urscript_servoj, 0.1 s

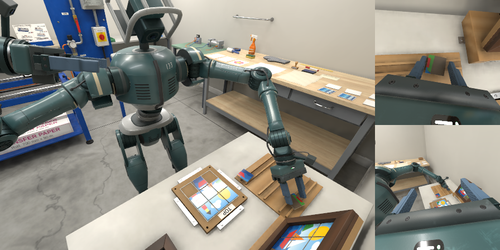R joints 51 70 0 114 -44 68 -33, 358 -227 488, 31 94 -17, 94 -27 23, 110. L joints 87 40 -112 76 -116 33 46, 670 250 39, 64 -11 -76, -17 -99 0, 54. Torso joints 397. Base. Camera 786 -275 603, -69 44 -57, 53 84 1
servoj([0.8880, 1.2159, 0.0055, 1.9954, -0.7696, 1.1928, -0.5826]) # right
rq_move(0) # right
servoj([1.5265, 0.7010, -1.9510, 1.3179, -2.0287, 0.5730, 0.8013]) # left
rq_move(129) # left
set_torso([0.397])
set_base([0.000, 0.000, 0.0000])

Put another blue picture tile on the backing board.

servoj([1.5153, 0.6968, -1.9501, 1.3104, -2.0406, 0.5647, 0.8086]) # left
set_base([0.000, 0.000, 0.0001])
